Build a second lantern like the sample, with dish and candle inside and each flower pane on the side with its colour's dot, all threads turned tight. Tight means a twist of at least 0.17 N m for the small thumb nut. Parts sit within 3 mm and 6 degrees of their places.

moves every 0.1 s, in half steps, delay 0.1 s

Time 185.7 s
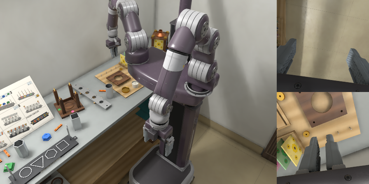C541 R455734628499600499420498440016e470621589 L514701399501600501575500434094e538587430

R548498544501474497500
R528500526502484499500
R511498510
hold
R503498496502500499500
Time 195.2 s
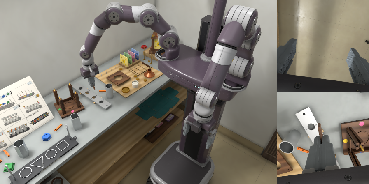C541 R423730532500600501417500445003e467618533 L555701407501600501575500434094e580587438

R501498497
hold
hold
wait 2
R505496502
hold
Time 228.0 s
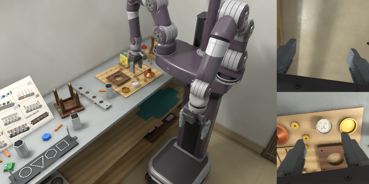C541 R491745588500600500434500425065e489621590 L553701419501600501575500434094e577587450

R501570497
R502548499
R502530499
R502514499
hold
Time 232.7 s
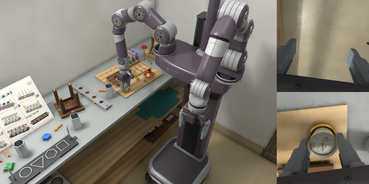C541 R471771579501600499434500425050e471644579 L552701419501600501575500434094e577587450

R502502499
R502502499
R502502499
R503502501
hold
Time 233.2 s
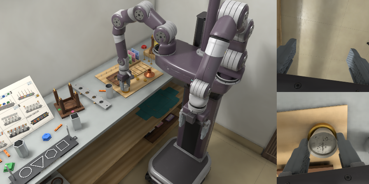C541 R471772579501600499434500425050e471645579 L552701419501600501575500434094e577587450

hold
hold
R504498498498500501521
hold
R502498499500500500500
hold
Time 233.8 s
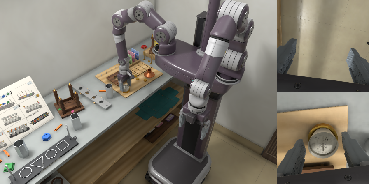C541 R471772579501600498434499425071e471645579 L552701419501600501575500434094e577587450

R502490499
R503474501
R504452498
R510432493
R514434491503500501500
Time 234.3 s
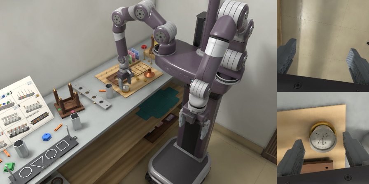C541 R471765578501600499434499425071e472635578 L552701419501600501575500434094e577587450

R514448491
R510468493
R505486496500500500500
R502496499
hold
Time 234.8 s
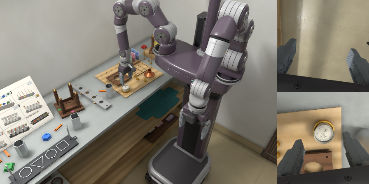C541 R473755577500600500434500425071e474628576 L552701419501600501575500434094e577587450

hold
R497518504
R493538508
R491548509
R493550508
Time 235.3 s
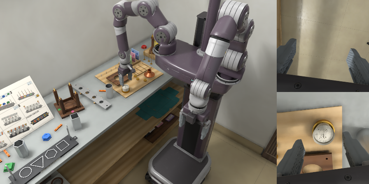C541 R472761578500600500434500425071e473635577 L552701419501600501575500434094e577587450

R497544504
R501536502
R502532499
R504530498
R502528499
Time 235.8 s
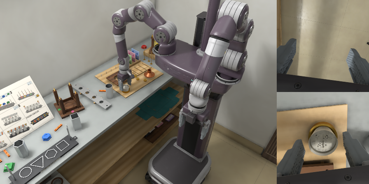C541 R471773579500600500434500425071e471647578 L552701419501600501575500434094e577587450

R503522501
R503512501
hold
hold
R504498498500500500460
R502498499500500500460
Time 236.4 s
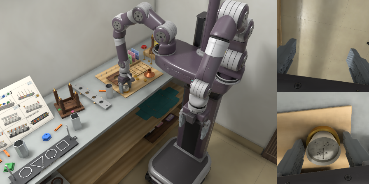C541 R471777579500600500434500425071e471650578 L552701419501600501575500434094e577587450

R502498499500500500460
hold
hold
R502498499500500500460
R502498499501500502490
R502498499501500502490
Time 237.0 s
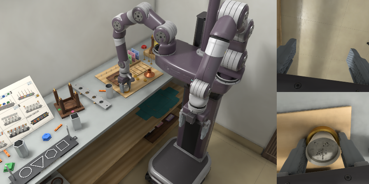C541 R471777579500600500434500425057e471650578 L552701419501600501575500434094e577587450

R502498499500500500490
hold
R503496501
R503482501
R502466499
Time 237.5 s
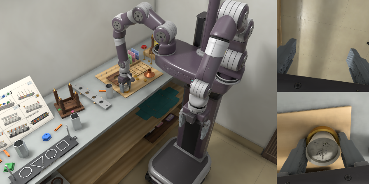C541 R471776579500600500434500425057e471649578 L552701419501600501575500434094e577587450

R502448499
R502432499
R503416501
R503406501
R502402499e515404490 Le501500502
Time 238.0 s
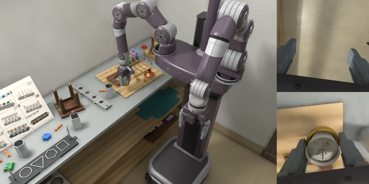C541 R471756579499600500434500425057e474629577 L552701419501600501575500434094e577587450

R501402497e509404491 Le502500504
R492404493499502498500
R477416484499504498500
R453446467500506500500
R431478453500508500500
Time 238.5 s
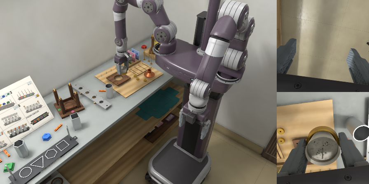C541 R465733575500600500432500427057e477608569 L552701419501600501575500434094e577587450

R417494447500510500500
R416498445498512501500
R418498444498512501500
R419498443498510501500
R419498443499510503500
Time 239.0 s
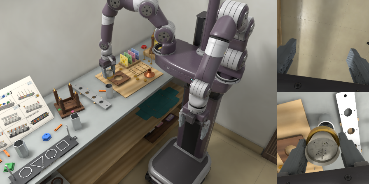C541 R442733560501600500425501434057e468611555 L552701419501600501575500434094e577587450

R418498444499512503500
R420498445499512503500
R425498450499510503500
R435498456498508501500
R449498463498506501500
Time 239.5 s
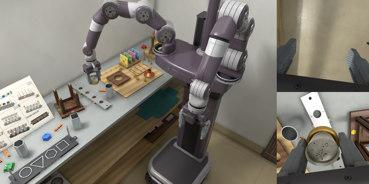C541 R421733546501600500418501442057e461618545 L552701418501600501575500434094e577587450

R463498473499504503500
R477496484499504503500
R489496492
hold
hold
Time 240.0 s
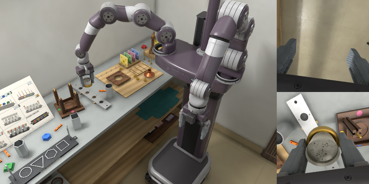C541 R415733542500600500417500445057e459621543 L552701419501600501575500434094e577587450

hold
B503498500
B514493500
B528486499
B539480499
B545477499
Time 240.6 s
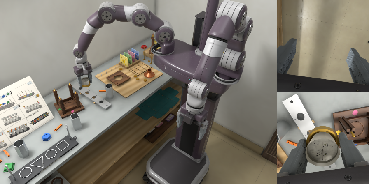C541 R408732539499600499417499445057e448621538 L545701416500600500575500434094e565587446

B545477499
B541479499
B531484500
B517491500
hold
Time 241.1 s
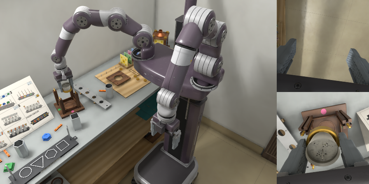C541 R383733530500600500417500445057e429621531 L520701406502600501575499434094e546587439

hold
hold
hold
hold
hold
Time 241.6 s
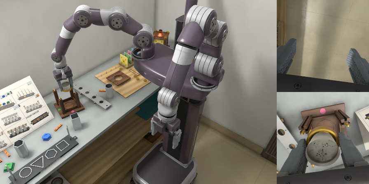C541 R385733530500600500417500445057e428622531 L521701407501600501575500434094e546587438

hold
hold
hold
hold
R491502513
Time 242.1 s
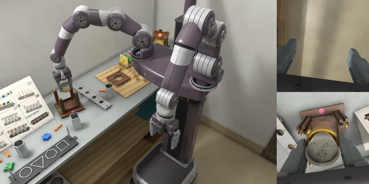C541 R384733530500600500417500445057e429621531 L521701407501600501575500434094e546587438

R480508527
R476526534
R477542536
R486560522
R497576508
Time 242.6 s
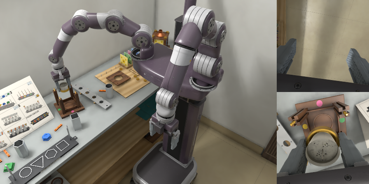C541 R379740538500600499417500445057e424633536 L521701407501600501575500434094e546587438

R502580499
R504580498
R504576498
R503566501
R503552501
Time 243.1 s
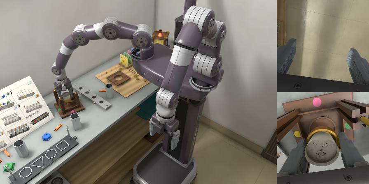C541 R378762538501600500417500445057e423653536 L521701406501600501575500434094e546587438

R504538498
R504526498
R504518498
R502506499
R503500501
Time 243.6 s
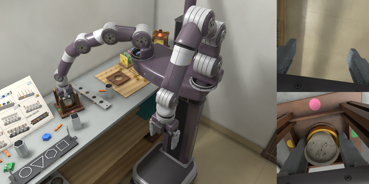C541 R378772538500600500417500445057e423661536 L521701406501600501575500434094e546587438

hold
hold
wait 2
R503500501
R503504501
R503506501
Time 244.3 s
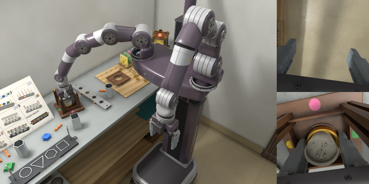C541 R378772538500600500417500445057e423661536 L521701406501600501575500434094e546587438

R503504501
R503502501
hold
hold
hold
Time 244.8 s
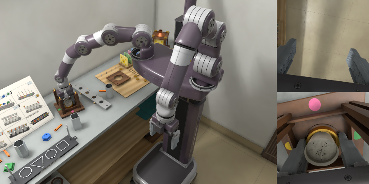C541 R378774538500600500417500445057e423663536 L521701406501600501575500434094e546587438

R502500499500500500510
R502500499500500500506
hold
hold
R503494501
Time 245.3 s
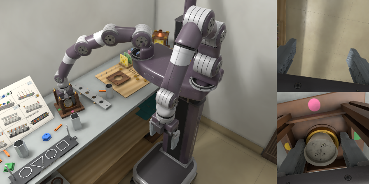C541 R378774538500600500417500445063e423663536 L521701406501600501575500434094e546587438

R503490501
R503486501
R503482501
R504480500
R507480501
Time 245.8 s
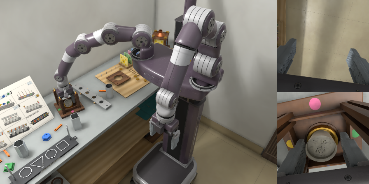C541 R378770538500600500417500445063e423659536 L521701406501600501575500434094e546587438

R507486501
hold
hold
hold
R503498501500500500460
R503498501500500500460
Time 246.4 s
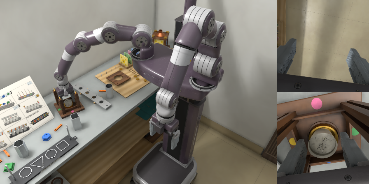C541 R379769538500600500417500445063e423657536 L521701406501600501575500434094e546587438

R503496501500500500460
R502496499500500500490
R502496499500500500490
R503494501500500500490
R502494499
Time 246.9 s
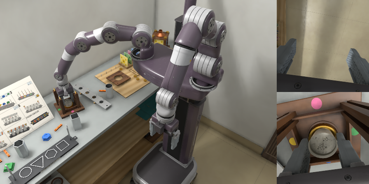C541 R379769538500600500417500445050e423657536 L521701406501600501575500434094e546587438

hold
R502500499
hold
R502500499
hold
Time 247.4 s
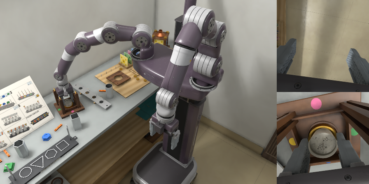C541 R379769538500600500417500445050e423658536 L521701406501600501575500434094e546587438

hold
R503498501501500502514
hold
hold
hold
R502494499
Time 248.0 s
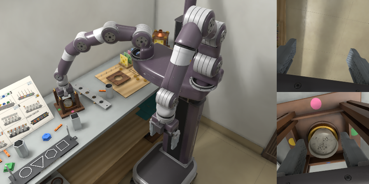C541 R379769538500600500417500445064e423658536 L521701406501600501575500434094e546587438

R502480499
R503462501
R503434501
R504412500
R503396501
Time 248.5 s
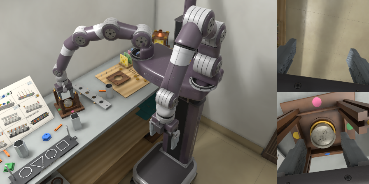C541 R378756538499600500417499445064e423644536 L521701406501600501575500434094e546587438

R506396504499500498500
R517402521
R534422543499498498500
R554454570
R569484587499496498500
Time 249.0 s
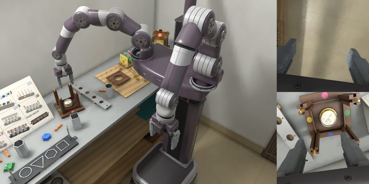C541 R385734547499600499417499444064e429622542 L521701406501600501575500434094e546587438

R574496593501496497500
R575498595501496497500
R575498595502496499500
R574498593502496499500
R574498593502496499500
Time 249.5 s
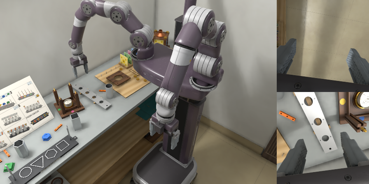C541 R405734573499600499420499441064e438616559 L521701406501600501575500434094e546587438

R575498595502496499500
R575498595501496497500
R575500595501496497500
R573500596502496499500
R575498595502496499500
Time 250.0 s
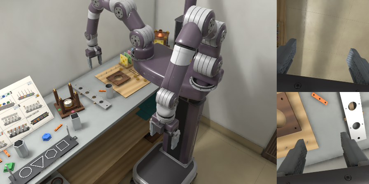C541 R425734599499600499422499437064e450615577 L521701407501600501575500434094e546587438

R574498593502496499500
R575498595502496499500
R573500596502496499500
R572500594502496499500
R573500596502496499500
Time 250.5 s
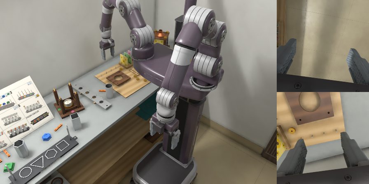C541 R445734625499600499425499434064e465618592 L521701407501600501575500434094e546587438

R574500593502496499500
R572500594502496499500
R572504594502496499500
R558528574502496499500
R541550551
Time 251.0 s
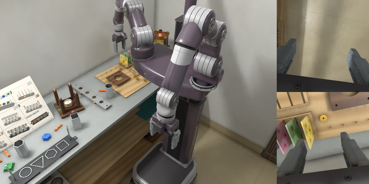C541 R463737649499600498428498431064e478629604 L521701407501600501575500434094e546587438

R521550525
R508538507
R502520499
hold
hold
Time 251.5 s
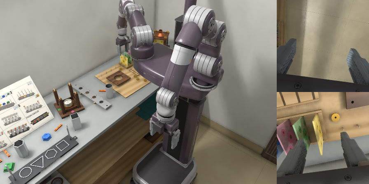C541 R466746652499600499428499431064e479638607 L521701407501600501575500434094e546587438

hold
hold
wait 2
R498498496
hold
hold
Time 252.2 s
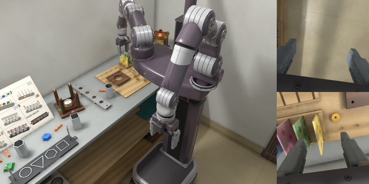C541 R465746652499600500428499431064e479638606 L521701407501600500575500434094e546587438

hold
R501498497500500500462
hold
hold
hold
hold
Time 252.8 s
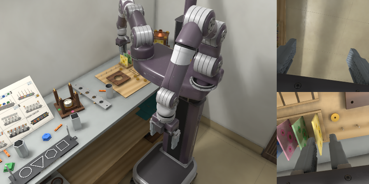C541 R465746652500600499428499431026e479638606 L521701407501600500575500434094e546587438

hold
R501510506
R502528517
R502540521502500499500
R502544513
R500540504
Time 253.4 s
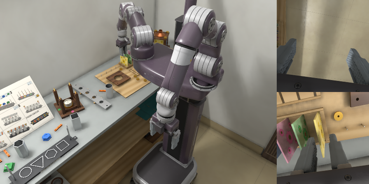C541 R465753656500600499428500431026e479648608 L521701407501600501575500434094e546587438

R500534500
R501522497
R501508497
hold
hold
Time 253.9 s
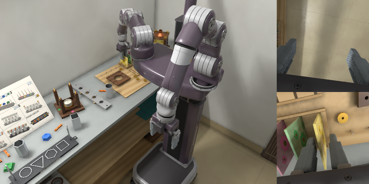C541 R465759656500600500428500431026e479653608 L521701407501600501575500434094e546587438

R499498498500500500474
hold
hold
hold
R502496499
R502482499
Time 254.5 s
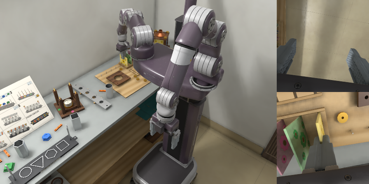C541 R465759656500600500428500431003e479653608 L521701407501600500575500434094e546587438

R501466497
R501452497
R501442497
R501420497
R501400497
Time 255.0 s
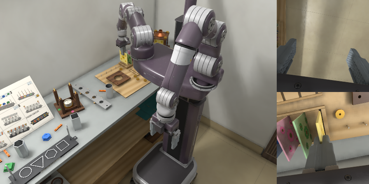C541 R465745656500600500428500431003e479640607 L521701407501600500575500434094e546587438

R501390497
R500392496
R491398482
R477412462
R459446433498502501500
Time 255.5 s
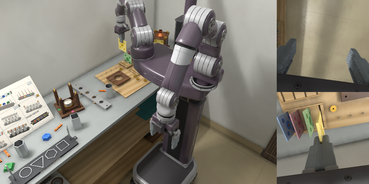C541 R463718652500600501428500431003e479617600 L521701407501600500575500434094e546587438

R445480409498504501500
R440496398499504498500
R439498396497504499500
R440498398498504501500
R440498398498504501500
